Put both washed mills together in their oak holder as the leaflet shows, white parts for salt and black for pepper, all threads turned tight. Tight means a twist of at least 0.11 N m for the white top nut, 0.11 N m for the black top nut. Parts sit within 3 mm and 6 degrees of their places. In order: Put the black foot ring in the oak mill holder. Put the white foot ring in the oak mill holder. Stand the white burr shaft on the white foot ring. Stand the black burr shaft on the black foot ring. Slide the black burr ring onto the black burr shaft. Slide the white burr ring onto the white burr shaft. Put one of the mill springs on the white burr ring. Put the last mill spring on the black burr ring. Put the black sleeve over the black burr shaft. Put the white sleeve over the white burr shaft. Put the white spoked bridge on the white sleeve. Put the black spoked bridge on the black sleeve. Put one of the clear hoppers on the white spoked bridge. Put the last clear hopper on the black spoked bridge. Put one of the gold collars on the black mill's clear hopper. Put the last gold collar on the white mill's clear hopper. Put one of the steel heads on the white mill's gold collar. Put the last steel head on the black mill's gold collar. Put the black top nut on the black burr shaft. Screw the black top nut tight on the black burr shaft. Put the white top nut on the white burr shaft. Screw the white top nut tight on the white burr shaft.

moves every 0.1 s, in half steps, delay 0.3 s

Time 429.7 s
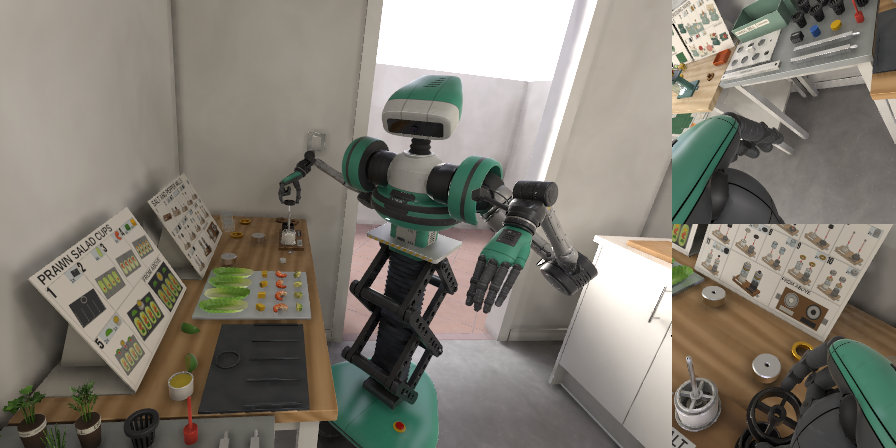C519 R457607628513593465406500465034t516513624i515579625m507544568r490541560l479540555e546591628 L581581408500600501568499573096t515512623i521394624m504394625r487393622l472396602e656585455

R498578499
R500568500
R500552500
R500534500
R500522500
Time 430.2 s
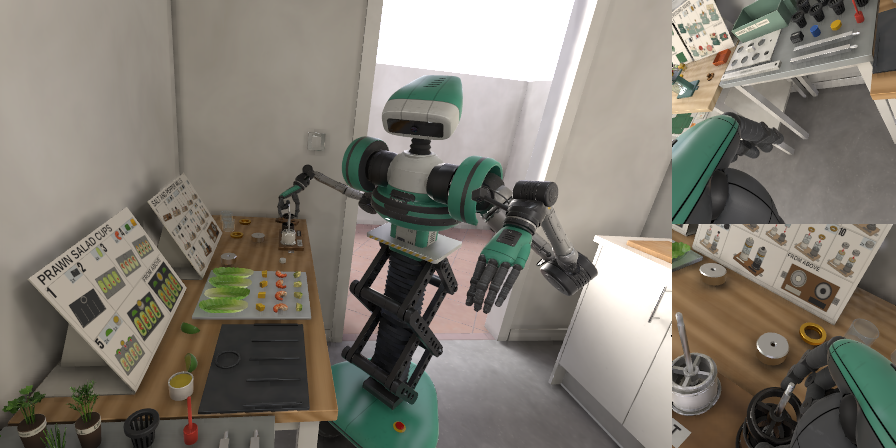C519 R457625628513592464406500465034t516513624i515579625m507544568r490541560l479540555e547597623 L581581408500600501568499573096t515512623i521394624m504394625r487393622l472396602e656585455

hold
hold
R500500500
hold
hold
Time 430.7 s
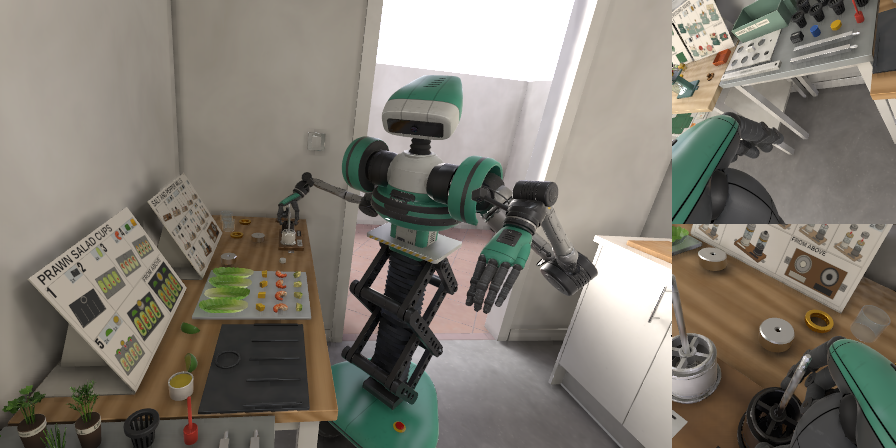C519 R457631628513593464406500465034t516513624i515579625m507544568r490541560l479540555e547598622 L581581408500600501568499573096t515512623i521394624m504394625r487393622l472396602e656585455

hold
R500498500t501502500i500498500
Rt501500500i500499500
R500498500t500499500i500501500
R500498500t499498500i500502500
R500496500t499498500i500503500
R500490500t500497500i500503500
R498480503t500494500i500507500m500500502r500500502l500500502
R490468510m500500504
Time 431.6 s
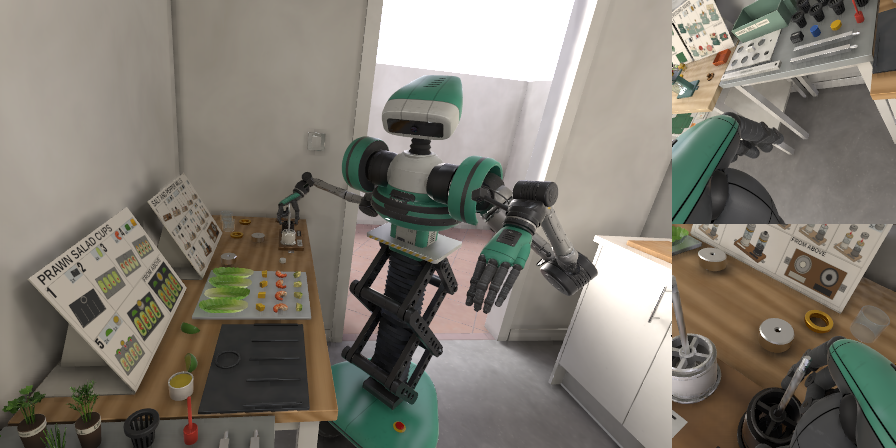C519 R457630628513593465406500465037t516511624i515581625m507544568r490541560l479540555e547598622 L581581408500600501568499573096t515512623i521394624m504394625r487393622l472396602e656585455

R470454520503502500500t499497500m500500504
R446448529504502501500m500500503r500500502l500500502
R418456526506502502500m500500502
R400470520508504503500r500500502
R390484510508506503500r500500502
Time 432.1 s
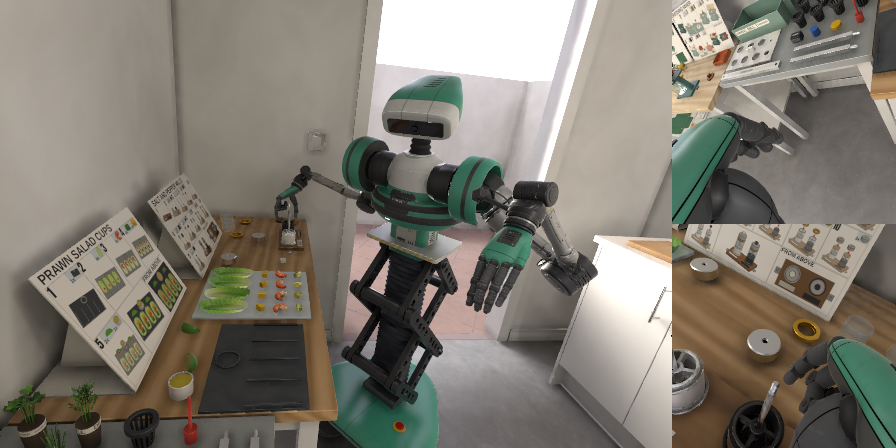C519 R453622631512593466406500466046t515505624i515588625m507544572r490541563l478540557e544596625 L582581408500600501568499573096t515512623i521394624m504394625r487393622l472396602e656585455

R388494506509506504500l500499501
R387502500510504503500r500499501
R387510497510504503500
R388520496509506504500l501500501
R389528494509506504500
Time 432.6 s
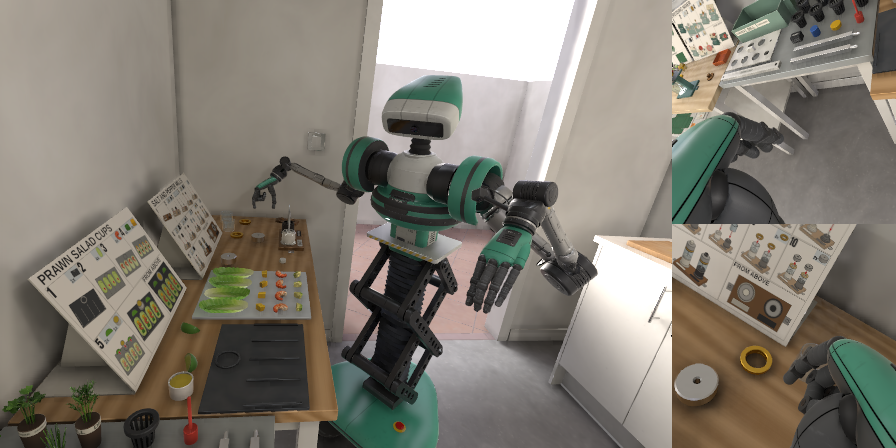C519 R422617635510595472405500469046t515505624i515588625m507544574r490541566l478539559e517588632 L581581408500600501568499573096t515512623i521394624m504394625r487393622l472396602e656585455

R394536490509504504500
R404544491509504504500
R432546494
R461542498
R483526500503502502500
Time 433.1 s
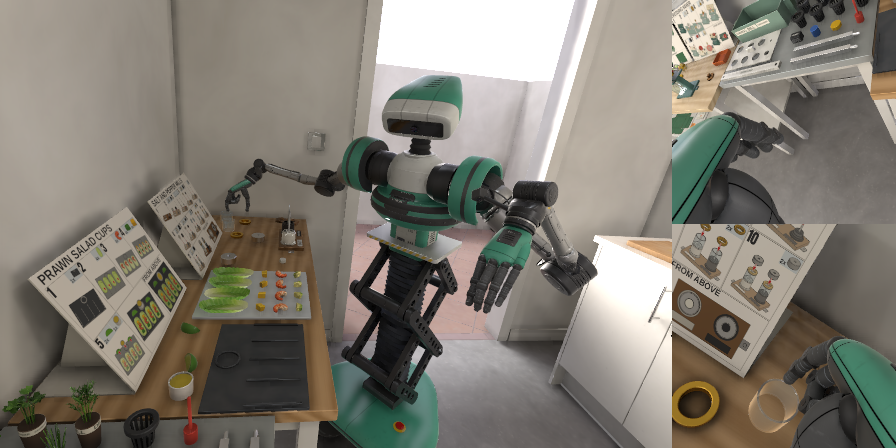C519 R394625633507597478404501473046t515505624i515588625m507544574r490540566l479539560e492581627 L581581408500600501568499573096t515512623i521394624m504394625r487393622l472396602e656585455

hold
R500502500
hold
hold
R502510497
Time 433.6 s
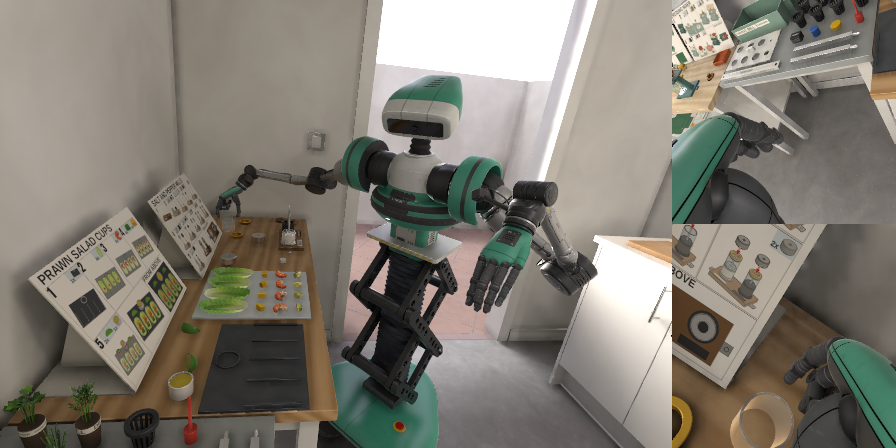C519 R388631633506598480404500474046t515505624i515588625m507544574r490540566l479539560e487580624 L581581408500600501568499573096t515512623i521394624m504394625r487393622l472396602e656585455

R505522494
R504530495
R501528498
R501518498
R500506500
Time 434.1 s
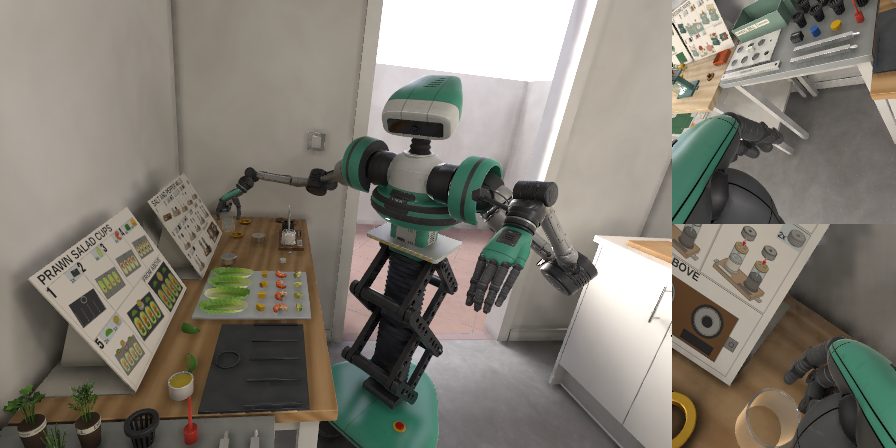C519 R389635633506598480403500474046t515505624i515588625m507544574r490540566l479539560e487582623 L581581408500600501568499573096t515512623i521394624m504394625r487393622l472396602e656585455

hold
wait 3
Rt500505500i500493500
Rt500511500i500489500
Rt500503500i500496500l500500499
Rt500507500i500493500m500500498r500501498l500500498
